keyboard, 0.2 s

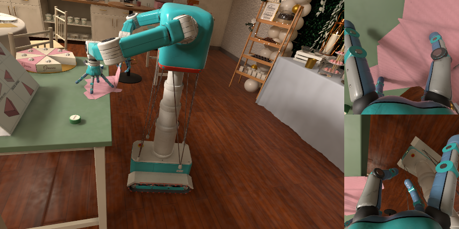R -253 522 1323, -2 100 -6, 99 1 -14, 22, tips 0 -18 123, 95 0 110, 0 18 123, -97 0 107. L -356 535 1061, -1 100 0, -7 0 100, 126, tips 0 73 123, 96 0 109, 0 -73 123, -96 0 109. Base. Camera 1346, 8 52 85, 99 -15 0

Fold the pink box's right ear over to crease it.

R> a2 f8 w29 q1 x1 ring 2 0 2 L> x9
